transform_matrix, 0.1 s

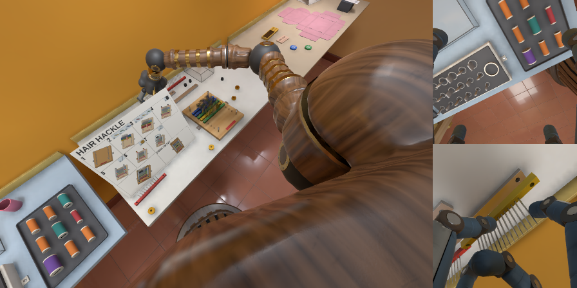R 841 -118 109, 43 21 -88, 83 29 47, 0, tips 0 -30 178, 59 0 181, 0 -26 114, -59 0 181. L 413 621 336, 0 0 -100, 50 -87 0, 195, tips 0 110 179, 110 0 179, 0 -110 179, -110 0 179. Base. Camera 90 -34 766, 40 -27 -88, -56 -83 0
right matrix: -0.359 0.830 0.426 0.841 0.932 0.293 0.214 -0.118 0.052 0.474 -0.879 0.109; gripper: 0.000; thumb: 0.000 -0.030 0.178; index: 0.059 0.000 0.181; middle: 0.000 -0.026 0.114; ring: -0.059 0.000 0.181
left matrix: 0.867 0.499 0.001 0.413 0.499 -0.867 -0.004 0.621 -0.001 0.004 -1.000 0.336; gripper: 0.195; thumb: 0.000 0.110 0.179; index: 0.110 0.000 0.179; middle: 0.000 -0.110 0.179; ring: -0.110 0.000 0.179
base: 0.000 0.000 0.000

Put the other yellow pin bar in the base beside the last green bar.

right matrix: -0.374 0.835 0.405 0.832 0.926 0.307 0.222 -0.160 0.062 0.457 -0.887 0.110; index: 0.048 0.000 0.180; middle: 0.000 -0.026 0.113; ring: -0.047 0.000 0.179
left matrix: 0.867 0.499 0.001 0.413 0.499 -0.867 -0.003 0.621 -0.001 0.003 -1.000 0.336
